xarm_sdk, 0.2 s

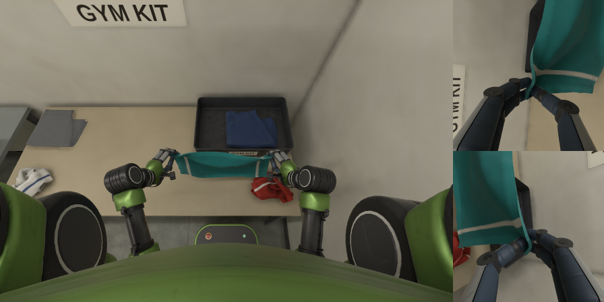R 405 -179 352, 83 33 -45, 48 -1 88, 0, tips 0 -7 143, 12 2 145, -12 0 145. L 409 206 354, 83 -32 -45, -48 0 -88, 0, tips 0 8 145, 12 -3 146, -12 -3 147. Base. Head 0 64. Camera 92 -5 1028, 44 0 -90, 0 -100 0
right.set_servo_cartesian([405.2, -178.9, 351.7, 117.1, -9.2, 106.8])
right.set_gripper_position(0)
right.move_thumb(0.0, -7.1, 143.4)
right.move_index(11.5, 1.7, 144.8)
right.move_middle(-11.5, -0.3, 145.2)
left.set_servo_cartesian([408.8, 206.0, 353.9, -117.2, -8.8, -106.7])
left.set_gripper_position(0)
left.move_thumb(0.0, 8.1, 145.1)
left.move_index(11.5, -3.2, 145.8)
left.move_middle(-11.5, -3.3, 147.0)
base.move(0.0, 0.0, 0.0)
head.move(-0.1, 64.0)

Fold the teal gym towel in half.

right.set_servo_cartesian([405.8, -177.5, 352.0, 117.1, -9.1, 106.8])
right.set_gripper_position(4)
right.move_thumb(0.0, 20.2, 125.4)
right.move_index(11.5, -18.9, 132.7)
right.move_middle(-11.5, -22.1, 131.9)
left.set_servo_cartesian([408.9, 207.3, 353.7, -117.2, -8.9, -106.8])
left.move_thumb(0.0, -22.0, 125.1)
left.move_index(11.5, 19.5, 131.9)
left.move_middle(-11.5, 22.7, 130.8)
base.move(6.7, 40.2, 0.0)
